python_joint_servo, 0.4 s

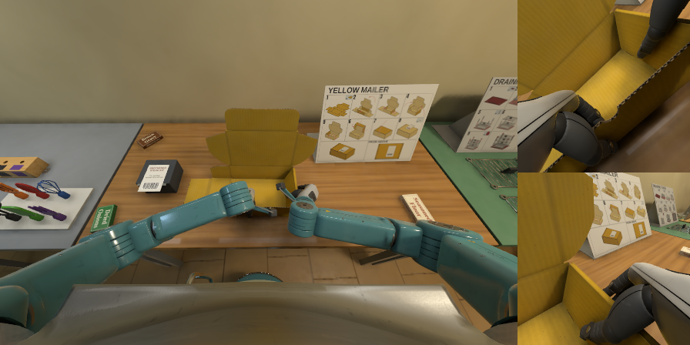R joints 38 32 -81 113 -10 -97 151, 434 -132 35, 50 30 -81, 47 -88 -4, 31, tips 19 17 126, 20 74 129, 3 51 124. L joints 36 18 -68 110 13 -94 70, 360 32 20, -24 -1 -97, -97 1 24, 0, tips 15 -36 124, 21 -48 123, 5 -49 122. Torso joints 347. Base. Head 0 55. Camera 125 1 593, 58 0 -82, 0 -100 0
right.servo_j([0.664, 0.551, -1.407, 1.980, -0.175, -1.693, 2.632])
right.gripper.move(0.031)
right.move_thumb(0.019, 0.017, 0.126)
right.move_index(0.020, 0.074, 0.129)
right.move_middle(0.003, 0.051, 0.124)
left.servo_j([0.620, 0.321, -1.191, 1.918, 0.233, -1.647, 1.222])
left.gripper.move(0.000)
left.move_thumb(0.015, -0.036, 0.124)
left.move_index(0.021, -0.048, 0.123)
left.move_middle(0.005, -0.049, 0.122)
torso.move(0.347)
base.move(0.000, 0.000, 0.000)
head.move(-0.001, 0.956)

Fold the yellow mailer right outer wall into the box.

right.servo_j([0.662, 0.552, -1.424, 1.946, -0.198, -1.670, 2.617])
right.gripper.move(0.046)
right.move_thumb(0.012, 0.008, 0.126)
right.move_index(0.021, 0.091, 0.128)
right.move_middle(0.004, 0.050, 0.124)
left.servo_j([0.615, 0.324, -1.194, 1.898, 0.236, -1.637, 1.218])
left.move_thumb(0.019, -0.067, 0.110)
left.move_index(0.019, -0.033, 0.115)
left.move_middle(0.005, -0.043, 0.119)
